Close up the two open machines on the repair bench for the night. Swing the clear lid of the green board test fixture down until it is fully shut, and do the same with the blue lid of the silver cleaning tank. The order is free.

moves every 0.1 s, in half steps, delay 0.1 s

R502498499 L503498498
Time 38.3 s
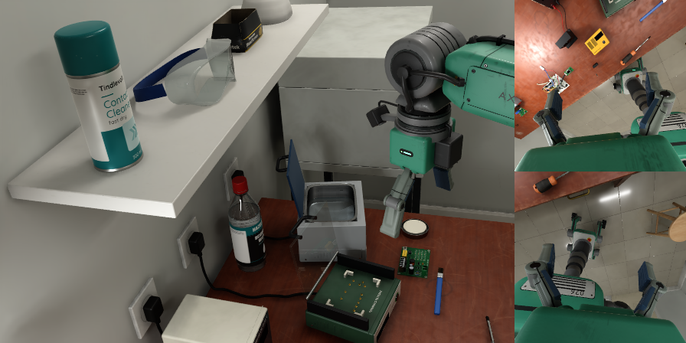C532 R649624440500600500571500570116e730578463 L545613401500600500571500570116e603572339

B503498498
L502496499 B511494492
B523487484
B534480477
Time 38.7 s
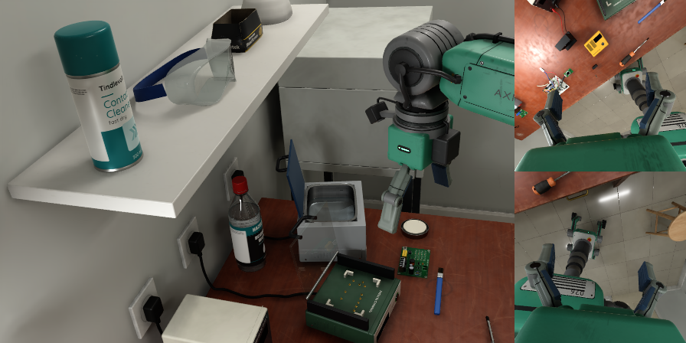C532 R649624442500600500573500569116e730578465 L545612405500600501572499569116e602572342

B543474471
B549470466
B554468463
B556467462
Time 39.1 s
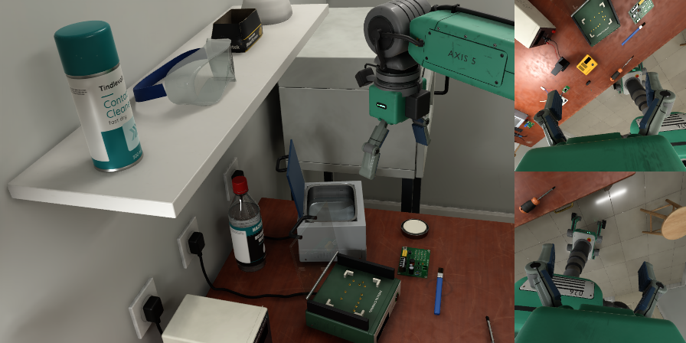C532 R653625469500600500579500562116e736578482 L546613442500600500578500562116e597572370

B554468462
B551471464
B545474468
B538478474
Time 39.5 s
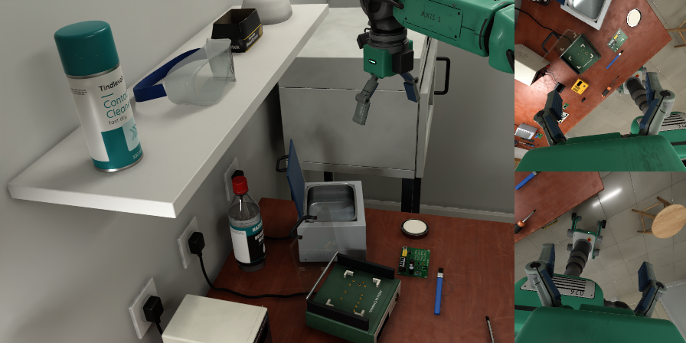C532 R661625499500600499585501553116e744578502 L551613484500600500585500553116e594572406

B528484481
B517491488
hold
hold
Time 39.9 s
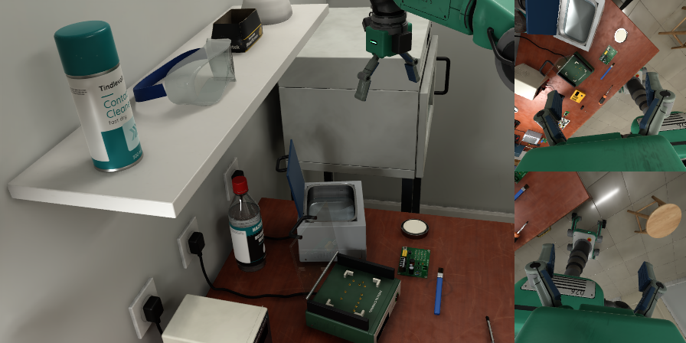C532 R666625513500600499587501549116e749578513 L556613504500600499587501549116e594572426

hold
hold
hold
hold
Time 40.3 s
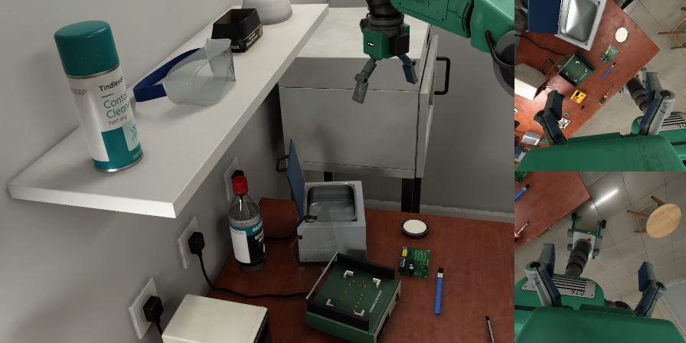C532 R664624511500600500587500549116e749578513 L554613501500600500587500549116e593572426

hold
hold
hold
hold
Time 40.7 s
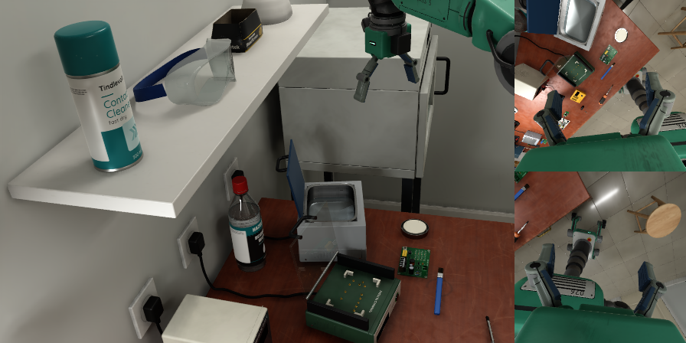C532 R665624512500600500587500549116e749578513 L555613502500600500587500549116e594572427

L482516488508494509500
L461536476516486516500
L440552463522482521500
L429562457525480522500
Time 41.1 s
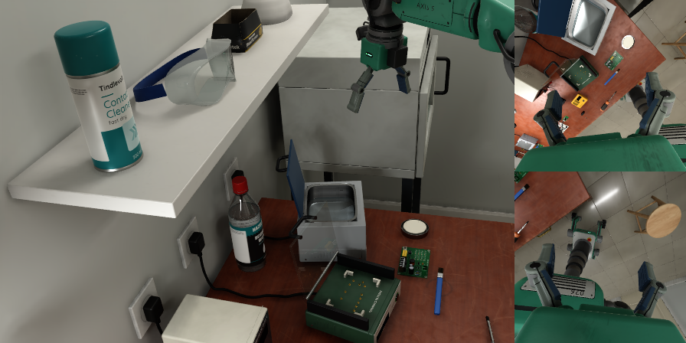C532 R665624512500600499587500549116e749578513 L549618499492599507584503555116e595569422

L423568456526480523500
L421568457524480524500
L421568457524480524500
L423568456524480524500
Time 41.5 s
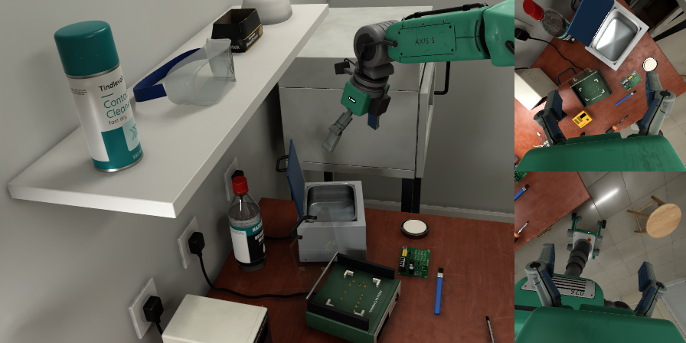C532 R665624512500600499587500549116e749578513 L533633490474594522574505567116e596564411

L423568456525478526500
L423568456525478526500
L424568458524480524500
L425566459524480524500
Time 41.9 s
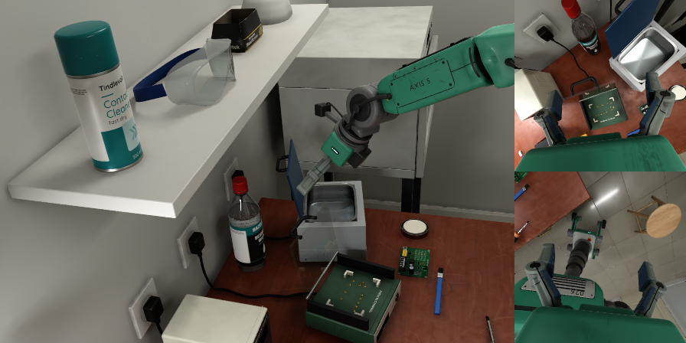C532 R665624512500600500587500549116e749578513 L516649481454582533562504578116e596564410

L436554464522480524500
L453538471519484521500
L475518485511490512500
L494504495503496505500
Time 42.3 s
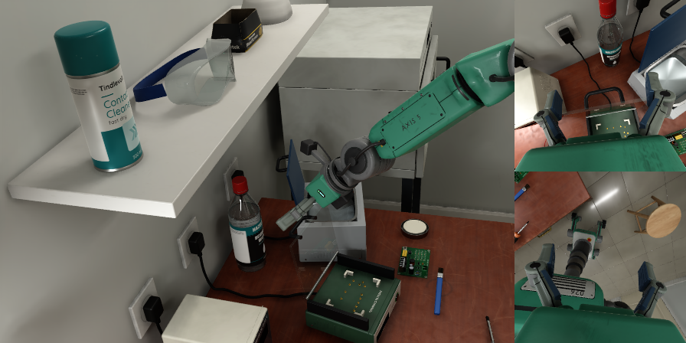C532 R664624512500600500587500549116e749578513 L504660474438569538552500586116e593567418

hold
hold
hold
hold
L504494499
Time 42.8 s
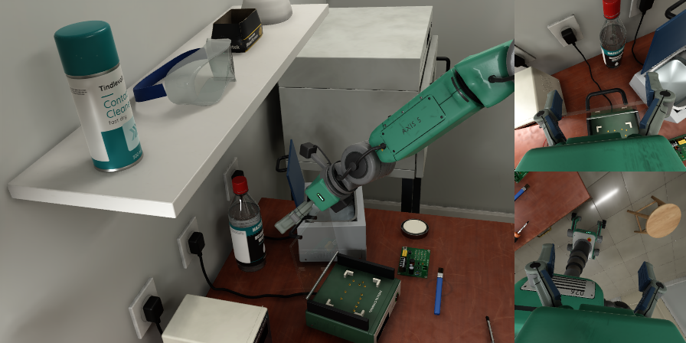C532 R665624512500600500587500549116e749578513 L503660474437568537551500586116e593568420

L506492501
hold
hold
hold
L500526500
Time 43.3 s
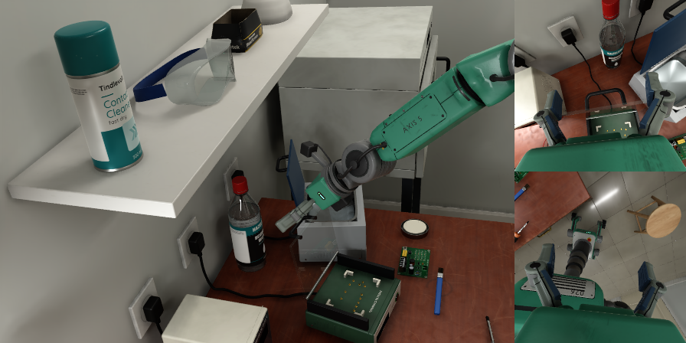C532 R665624512500600500587500549116e749578513 L504659474437568537551500586116e594568420

L500552500
L513544494
L531518481
L555500467
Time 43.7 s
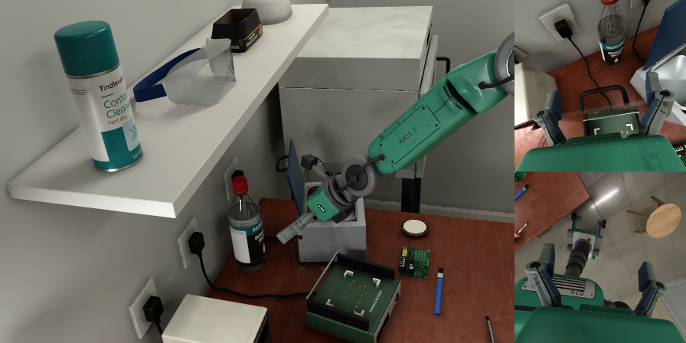C532 R664625512500600499587500549116e749578513 L504668474437569537551500586116e592571424

L572502457
L577516454495500493500
L576530455492500489500
L574542456490500485500
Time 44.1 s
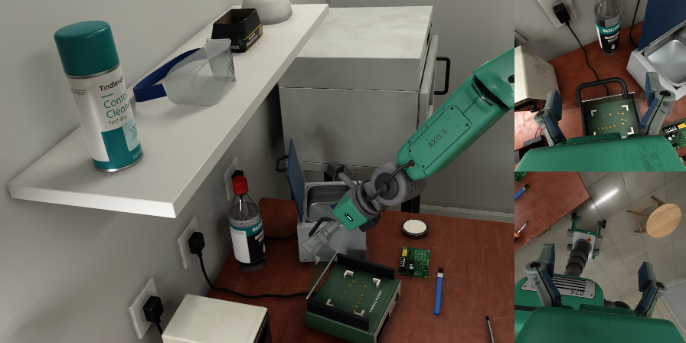C532 R665624512500600500587500549116e749578513 L517669466438569537551499586116e600567421

L569550459490500485500
L556554466490500485500
L544556472490500485500
L532558480493500486500
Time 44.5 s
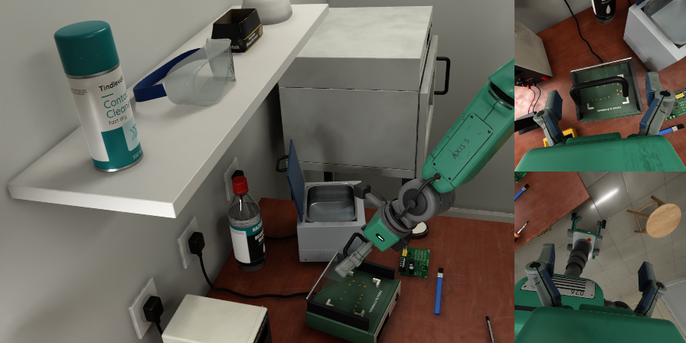C532 R665624512500600500587500549116e749578513 L531679458446578532551500586116e603566421

L526558485493500486500
L516552489494500487500
L510544493494500492500
L505536497495500493500
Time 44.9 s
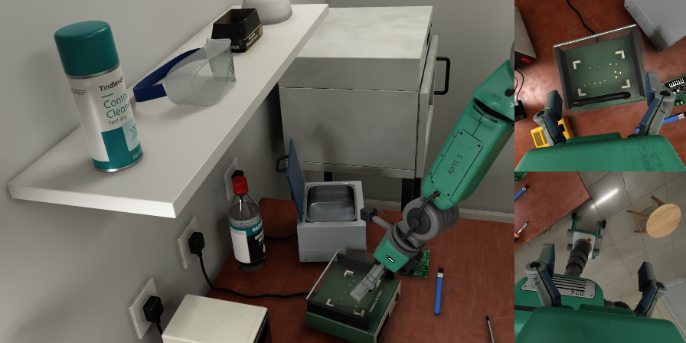C532 R665624512500600500587500549116e749578513 L537692455454585527551500586116e596570425

L503528498
L502514499
L502508499499500498500
hold
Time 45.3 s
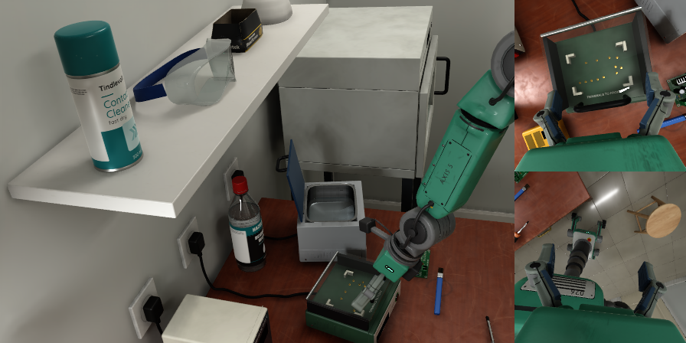C532 R665624512500600500587500549116e749578513 L537697455456586526551500586116e592573428

hold
L501480502501496502500
L499450506502492506500
L495418521503490508500
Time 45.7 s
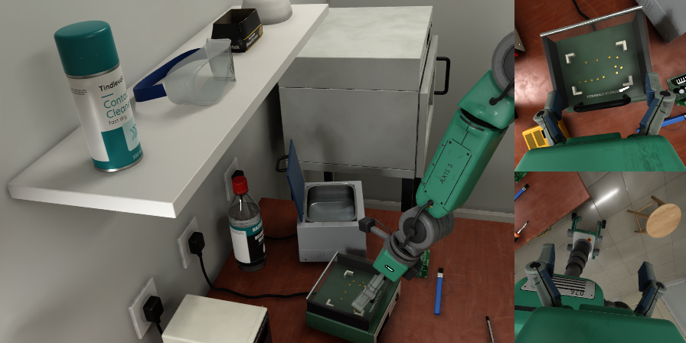C532 R665624512500600500587500549116e749578513 L537697455457587525551500586116e593572427

L492402535503488508500
L485404552503488508500
L480412565501488509500
L475422573501488509500
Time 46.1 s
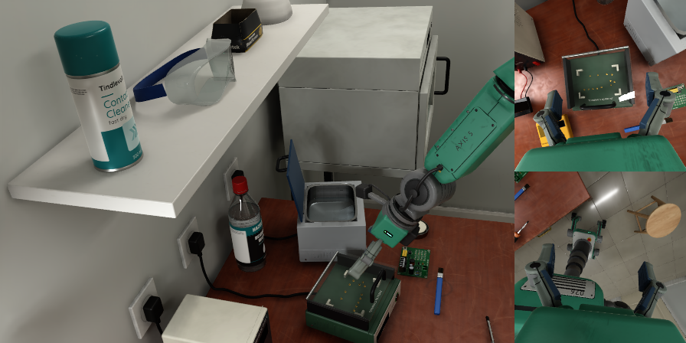C532 R665624512500600500587500549116e749578513 L535679462450583523543501590116e608567424

L474428579503488508500
L471436584504488509500
L467444586504490509500
L464450588503490508500
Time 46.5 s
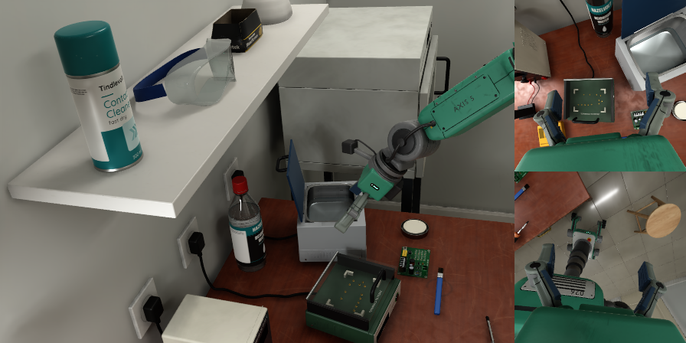C532 R665624512500600500587500549116e749578513 L529663479443580519534502594116e618570432

L460454589503488508500e486540554
L455460590504488509500e472544551
L452466589504488509500e458546549
L448472587504490509500e452556553
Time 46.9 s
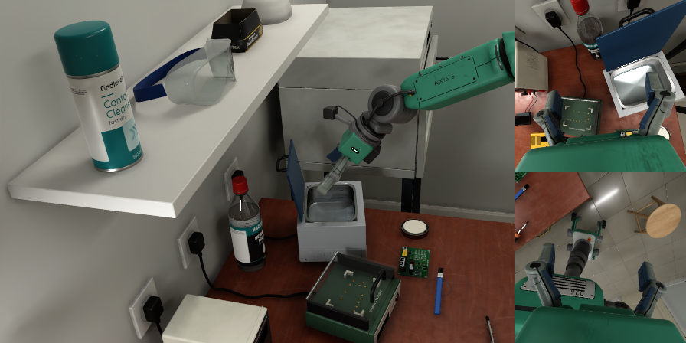C532 R665624512500600500587500549116e749578513 L520654499437576516526502597116e616578443

L440476585504490509500e447568557
L431486580504488509500e434582556
L425494571504488509500
L431502548504490509500
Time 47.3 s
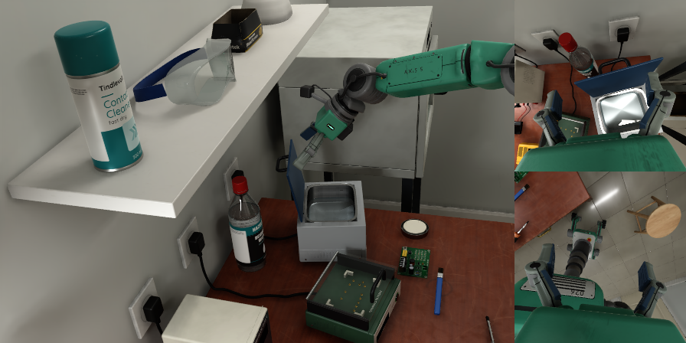C532 R665624512500600500587500549116e749578513 L508650517432572511517501599116e605591454

L444506524504492509500
L469502507
L490498500
hold
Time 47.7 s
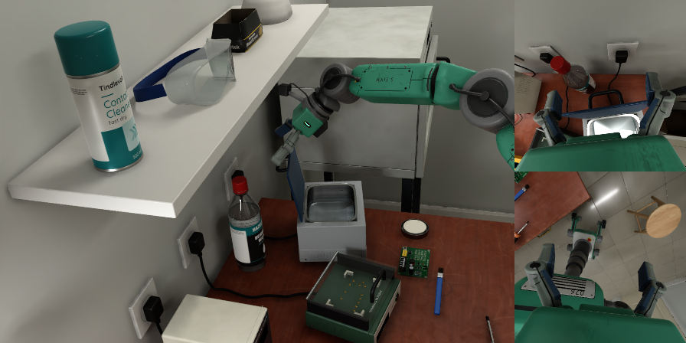C532 R665624512500600500587500549116e749578513 L496652525428569508511500599116e594604459

hold
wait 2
L501498497
hold
L501496494
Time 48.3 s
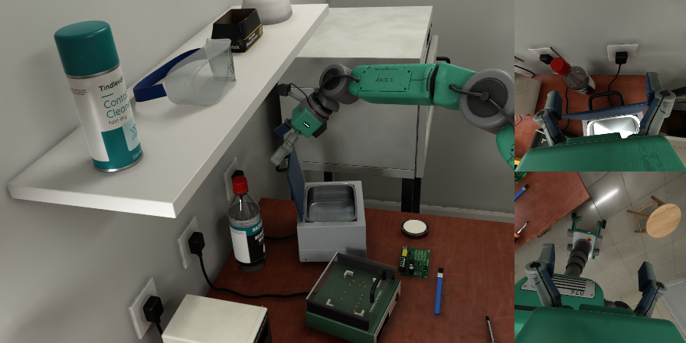C532 R665624512500600500587500549116e749578513 L496651525427568508511500599116e594604459

L502496496
hold
hold
L499524496
L501548494
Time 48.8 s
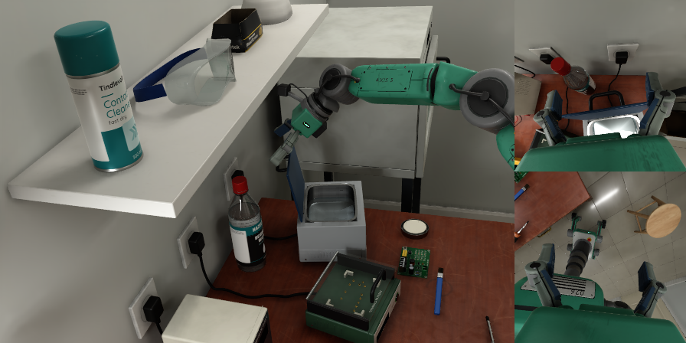C532 R665624512500600500587500549116e749578513 L496651525427568508511500599116e594604459

L515542494
L537514494
L562498491
L577500488499500498500e556474500
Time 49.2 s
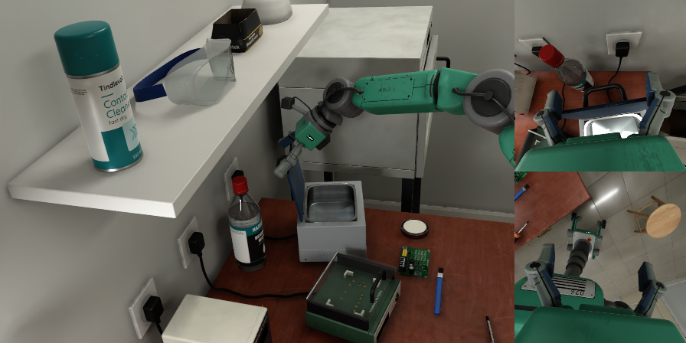C532 R664625512500600499587500549116e749578513 L498659524427568508511500599116e598604460

L584514488498500494500e542468490
L587526488498500487500e523464481
L585538489497500482500e505468479
L578546490497500482500e489474481
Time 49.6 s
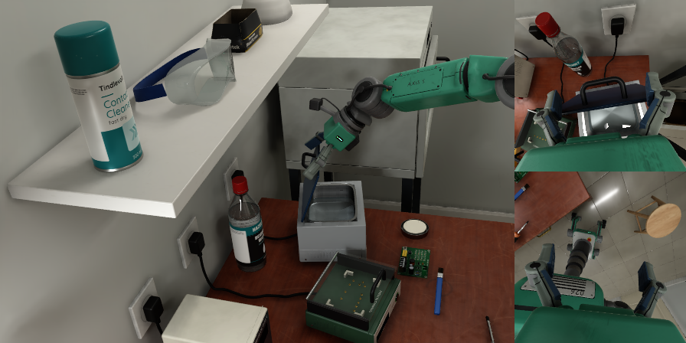C532 R665625512500600499587500549116e749578513 L516662522430571508511500599116e609596458

L564552490497500482500e481486486
L550556492497500482500e481500496
L537558494497500482500
L528558495499500484500
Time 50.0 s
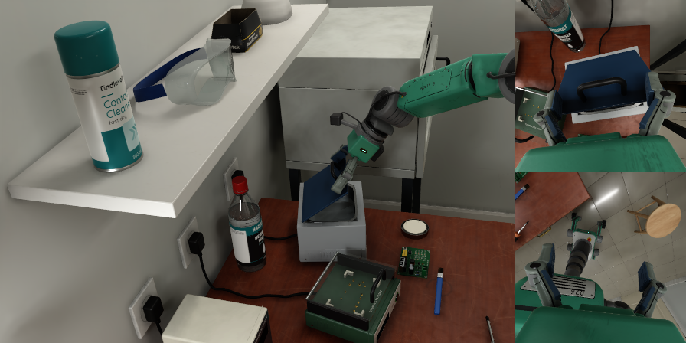C532 R665624512500600499587500549116e749578513 L530673520440579507511500599116e608592455

L517552496500500486500
L509544496499500488500
L505536497499500491500
L501526497
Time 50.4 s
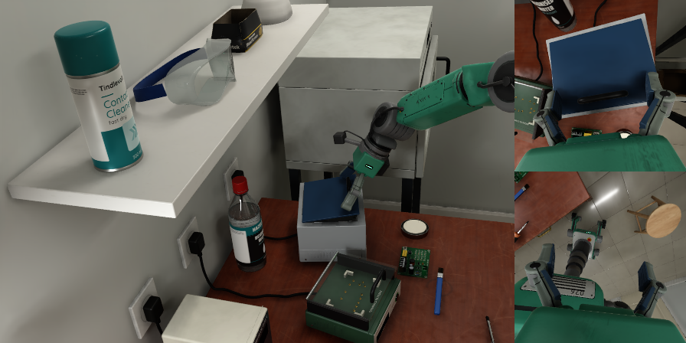C532 R665624512500600499587500549116e749578513 L534684520447585506511500599116e604595456

L501514497501500497500
hold
hold
L508484497
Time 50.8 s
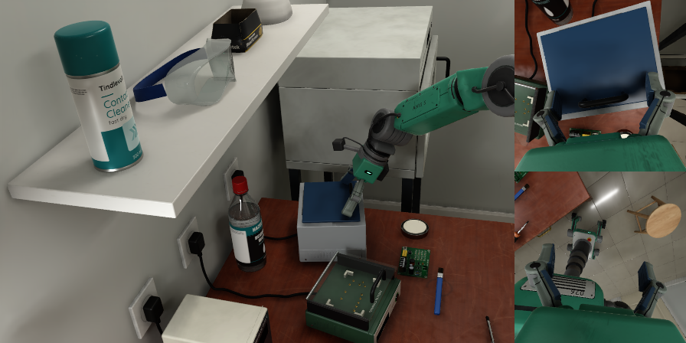C532 R665624512500600500587500549116e749578513 L534688520450586506511500599116e602596457

L517460496
L530432494
L545422491
L556424490e527458469
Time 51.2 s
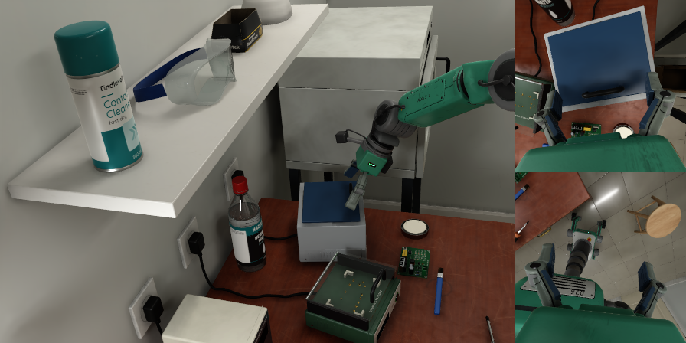C532 R665625512500600499587500549116e749578513 L538681520450587506511500599116e605592454

L562430491e519460467
L566438490e515462465
L571446490e514466468
L566458490e509474474
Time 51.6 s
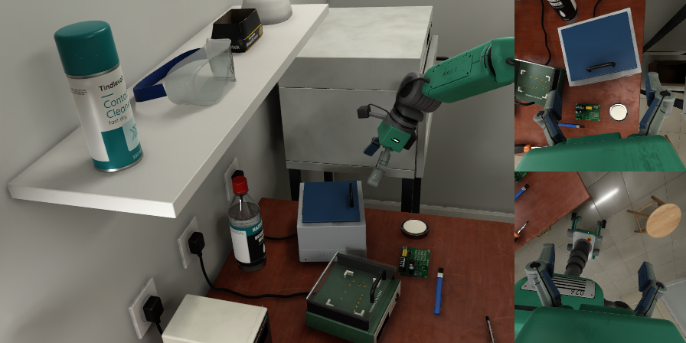C532 R665624512500600499587500549116e749578513 L551667518450586506511500599116e612582446

L552470491e502484482
L528484495e497494492
Le494502502
hold
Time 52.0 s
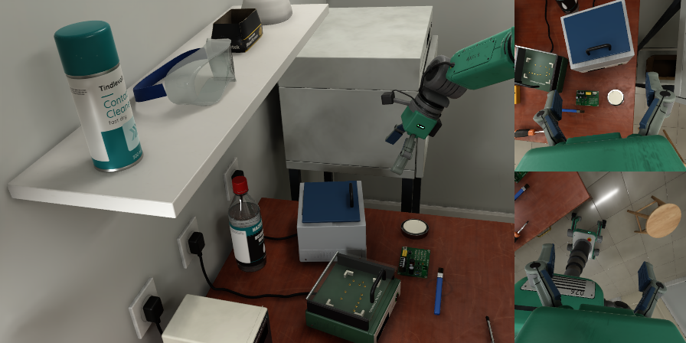C532 R665624512500600499587500549116e749578513 L562660517450586506511500599116e614577441

hold
hold
hold
hold
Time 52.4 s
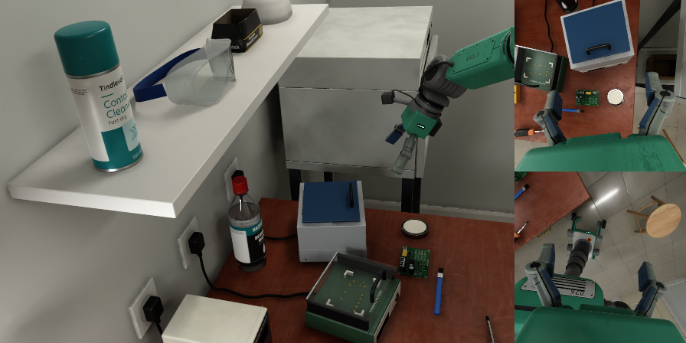C532 R665624512500600499587500549116e749578513 L562660517450587506511500599116e614577441

hold
hold
hold
hold
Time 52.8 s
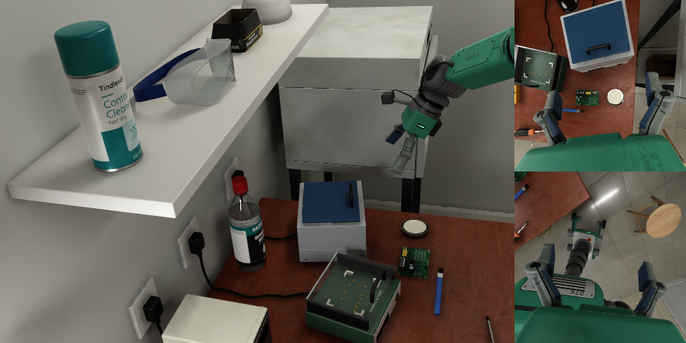C532 R665624512500600499587500549116e749578513 L562660517450587506511500599116e614577441

hold
hold
hold
hold
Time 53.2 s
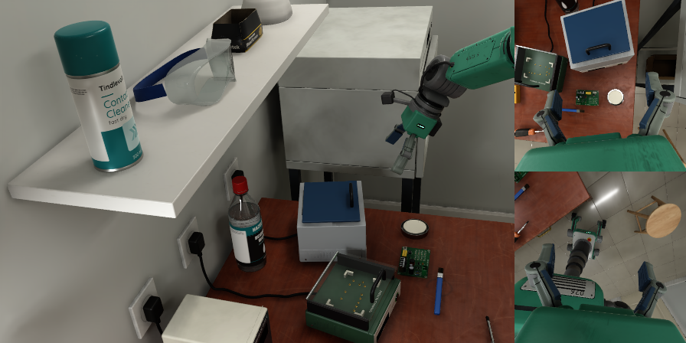C532 R665624512500600499587500549116e749578513 L562660517450587506511500599116e614577441

done
